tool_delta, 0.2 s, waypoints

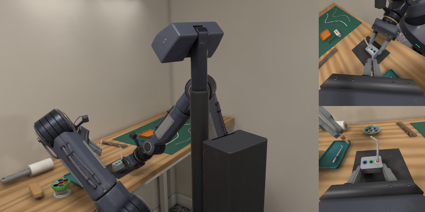R -190 568 1167, -67 58 46, 57 0 82, 59. L -284 482 1142, 64 71 30, 13 28 -95, 4. Base. Camera 593, -1 25 97, 100 4 0

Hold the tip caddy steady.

R500500500500500500490 L511497517496519483496
